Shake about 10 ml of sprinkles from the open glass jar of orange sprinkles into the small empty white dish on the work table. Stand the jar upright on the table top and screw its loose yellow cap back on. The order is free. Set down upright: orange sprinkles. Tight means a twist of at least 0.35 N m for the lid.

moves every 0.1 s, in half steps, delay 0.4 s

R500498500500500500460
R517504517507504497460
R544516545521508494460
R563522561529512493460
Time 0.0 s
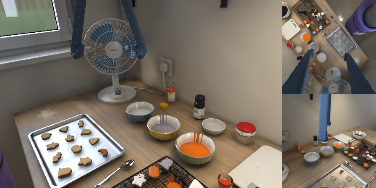C525 R472544419500600500401500516190e391392363

R567522566531514492460
R568522568531514490460
R570520569530514488460
R570520569530514488470
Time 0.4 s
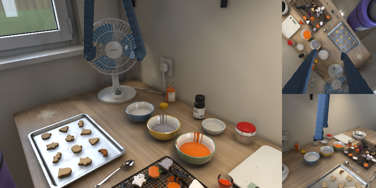C525 R478546425503599510402501520144e392392363

R569516567530516488500
R569514567529518486500
R569514567529518486500
R568512564525516488500
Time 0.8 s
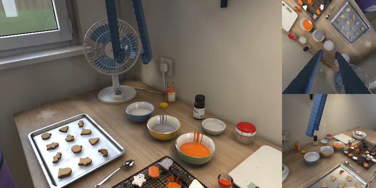C525 R491551438509596527404501529076e400393365

R566508558521516488500
R560506554519516488500
R555504552518516491500
R557502551516516492500
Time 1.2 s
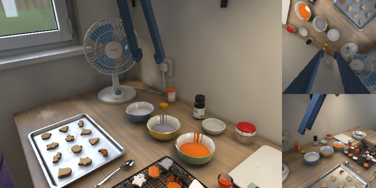C525 R506555453520588543409500541064e408396368

R543498539512512493500
R518496519507506495500
hold
hold
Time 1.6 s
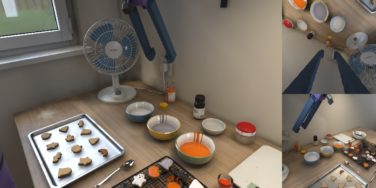C525 R521558466531580552415500552064e416399373

hold
hold
hold
R499494498
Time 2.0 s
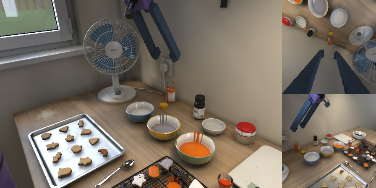C525 R524558469536577553417500556064e419401376

hold
hold
R500496500
hold
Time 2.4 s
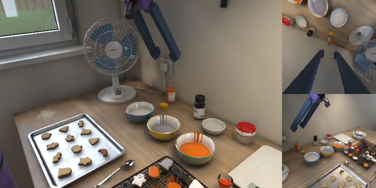C525 R524558470536577553417500556064e419401376

hold
R499504498e500506500
R499516498e500518500
R500528500e500532500
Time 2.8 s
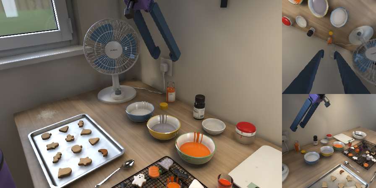C525 R524557470536577553417500556064e419401376

R500538500e503540501
R500548500e506544504
R501548497e506544504
R499542498e503542501
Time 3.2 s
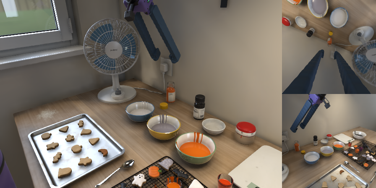C525 R524560470536577553417500556064e419402376

R499536498e500540500
R500538500e500540500
R500540500e501542502
R500536500e498540501
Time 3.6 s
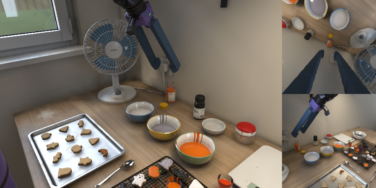C525 R525571470536577553417500556064e420411376

R499534498e497540499
R499540498e500542500
R499542498e503542501
R500536500e500540500
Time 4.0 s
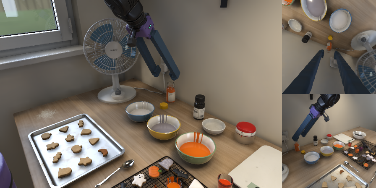C525 R525579470536577553417500556064e420420376

R500534500e500540500
R499536498e500540500
R499534498e497538499
R499524498e492536497
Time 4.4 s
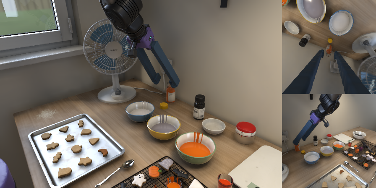C525 R524588470536577553417500556064e420429376

R500510500e494522496
hold
hold
hold
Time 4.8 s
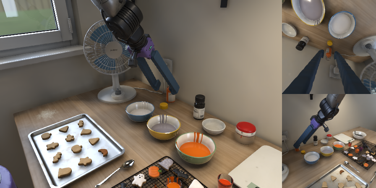C525 R524596470536577553417500556064e420438376

hold
R503504501
R516524519
R532544539
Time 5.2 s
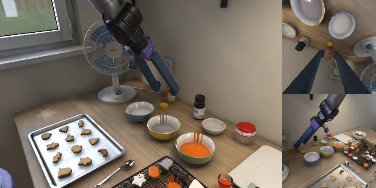C525 R524597470536577554417500556064e419440375

R534544543
R525526535
R516508524
R514506518
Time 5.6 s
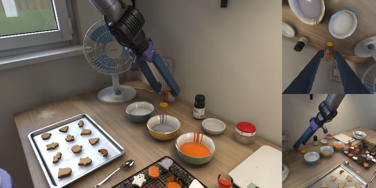C525 R526599471536577554417500556064e421442377

R507500508
R503496501
hold
R500496500500500500460
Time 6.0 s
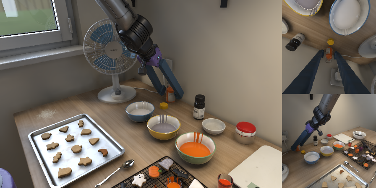C525 R532607479535577553417500556064e430447384

R500498500500500500460
R499496498500500500460
R499498498500500500490
R499496498500500500490
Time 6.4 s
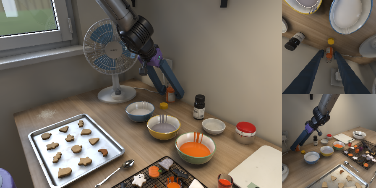C525 R533607480536577553417500556063e431448385

R499486498500500500490
R498472494
R490452485
R485444478
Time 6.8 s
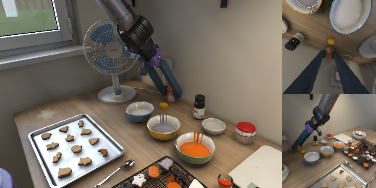C525 R533607480536577553417500556041e431448385

R489460483
R498486494
hold
hold
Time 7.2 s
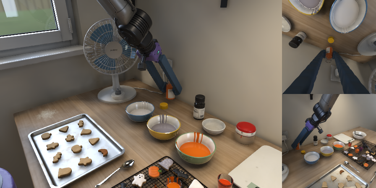C525 R531600478536577553417500556041e427445383

R503476490493488492500
R509458484485478484500
R514450471482474481500
R523450461479474480500
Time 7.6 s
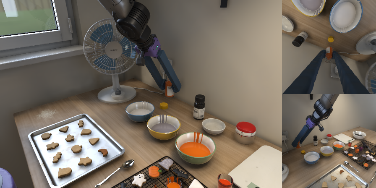C525 R530597477535577553417500556041e424443380

R527452453477478481500
R529454448475480480500
R534454444474482478500
R535458441474482478500
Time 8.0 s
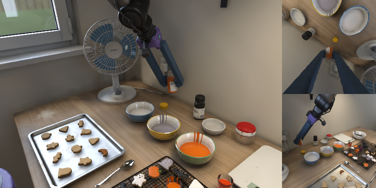C525 R533589473536578551410515541041e420441377

R536462443472484479500
R536466443470484479500
R538474442470486479500
R539482440470488479500
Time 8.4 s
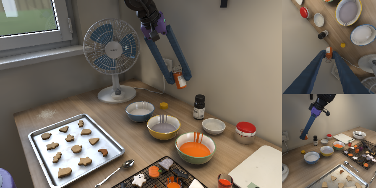C525 R539580461540581542408534522041e416439373

R539492440469488480500
R540500439467488483500
R540510439466488485500
R540518439465488488500
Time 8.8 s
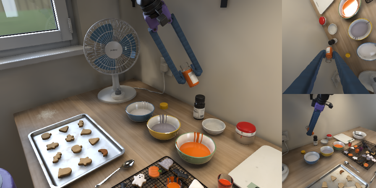C525 R546574451546582532412548504041e412437371

R539522442463488489500
R538524444464488490500
R535528447462490491500
R534530450462488491500
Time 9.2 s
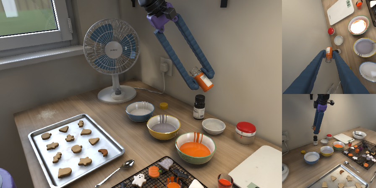C525 R556575436554582517420557480041e413438372

R531530458464488490500
R528528461465488492500
R525528465465488492500
R524526469464486490500
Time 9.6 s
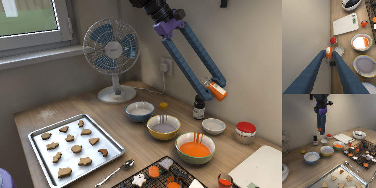C525 R563580425558582502425554461041e420441377

R521524472464486490500
R520524475466486490500
R520526475466486490500
R518524476466484490500
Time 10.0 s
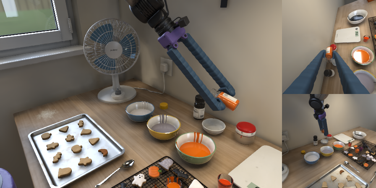C525 R571587415563576485434543439041e427445383

R518522476466484490500
R518522476468486491500
R512510487483492494500
R502500495495498498500
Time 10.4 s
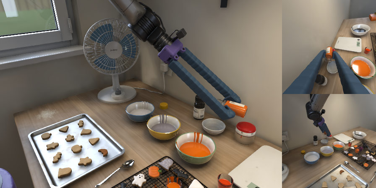C525 R576593410571566474444529422041e433451391

hold
hold
R500498500
hold
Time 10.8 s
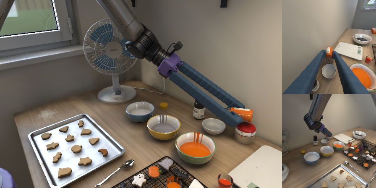C525 R579597406577556469452518414041e439456397

hold
hold
R490492502490500487500
R483484505483500474500
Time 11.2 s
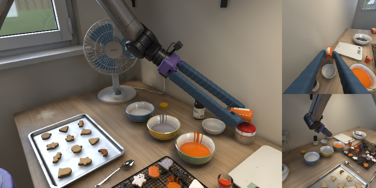C525 R579597406576557469452518414041e439456397

R485480510481500467500
R491480506481502467500
R493482503482502466500
R494482502483500468500
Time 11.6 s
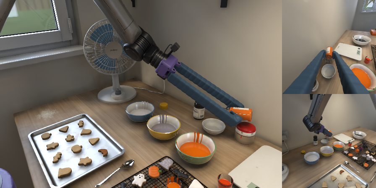C525 R578596406580551467453517413041e439457399

R509480494488500481500
R521478488
R504492494
R483506507
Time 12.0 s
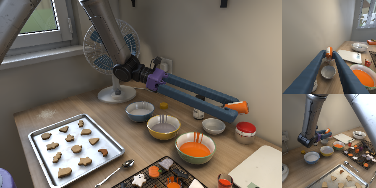C525 R575592408589526462457516411041e444467412

R494500500
R516488487
R506494493
R482504509
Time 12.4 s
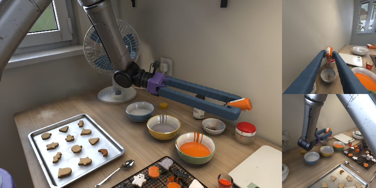C525 R577590407590520461458515411041e447472416

R493500503
R517488489
R506494493
R481506507
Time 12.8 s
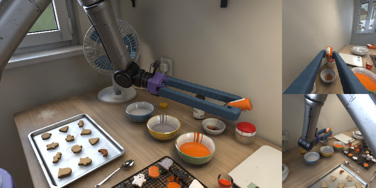C525 R578590406590520461458515411041e447472416

R493500503
R517488489
R507492495
R484504508
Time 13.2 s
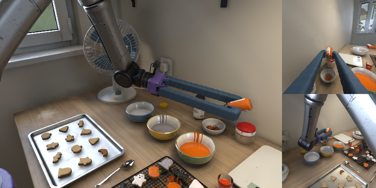C525 R578590406590520461458515411041e447472416

R493500503
R515490490499500498500
R504494494
R482506509
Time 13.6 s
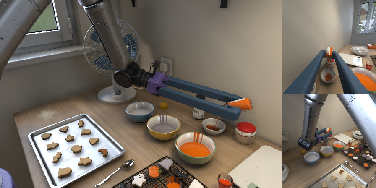C525 R578590406590520461458515411041e447472416

R480508510
R493504503
hold
hold
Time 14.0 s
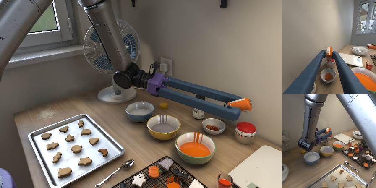C525 R577590407590519461458515410041e447472416

hold
hold
hold
hold
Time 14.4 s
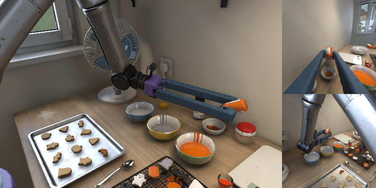C525 R575592408590519461458515410041e447473418

R497494499499500496500
R499492498497500493500
R512484493
R523480487499500496500
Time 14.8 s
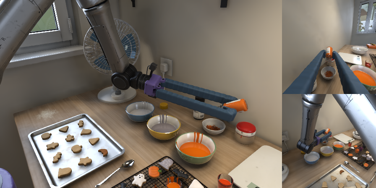C525 R575592408590519461458515410041e447473418

R504494494
R484508508
R494500502
R515488490
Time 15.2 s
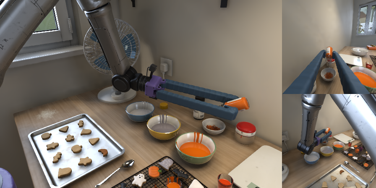C525 R576590407591515461459515410041e448475419

R504494494
R483506507
R494500502
R515488490
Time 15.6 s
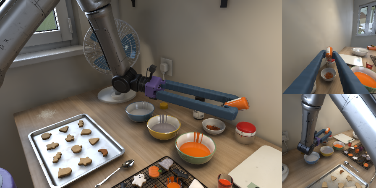C525 R576590408591514461459515410041e448475419

R504492494
R482506509
R481510512
hold
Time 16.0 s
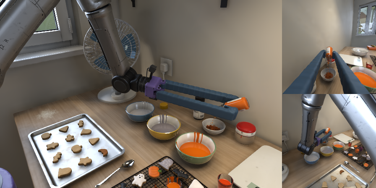C525 R576590407591515461459515410041e448475419

hold
hold
R499496498
hold
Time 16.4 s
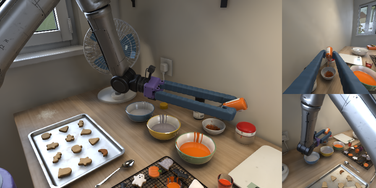C525 R575591408591515461459515410041e448475420

hold
hold
R499496498499500498500
R501494497497500497500
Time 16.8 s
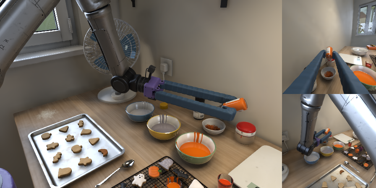C525 R575591408591515461459515410041e448476420

R512486493
R521480488
R504492494
R483506507
